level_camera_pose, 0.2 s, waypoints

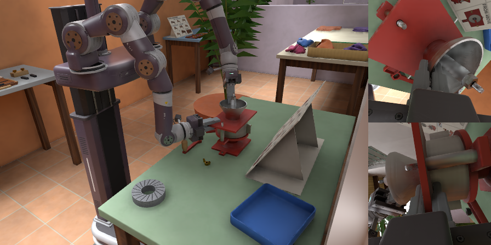R 109 492 978, 90 0 43, 0 100 0, 12. L 180 437 1061, 0 85 -52, 1 -52 -85, 8. Base. Camera 622, -2 44 90, 100 4 0
R527623495590500543500600500012 L545609515500585448501448415008 B500500500

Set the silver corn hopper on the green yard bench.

R527623495591500543500600500000 L545606515500585447501447415000
